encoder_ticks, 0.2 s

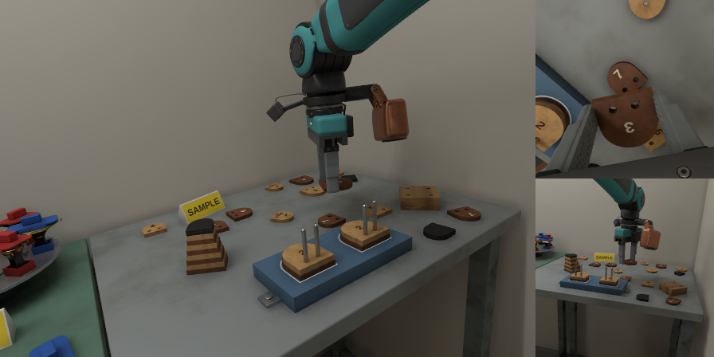R joints -17 2 105 0 72 111, 644 179 84, 0 0 -100, 100 -6 0, 53. Camera 93 328 263, 96 -7 -28, -10 -99 -11
1853,2075,3244,2047,2869,3308,53

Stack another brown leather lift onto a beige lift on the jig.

1824,2043,3271,2048,2874,3030,42
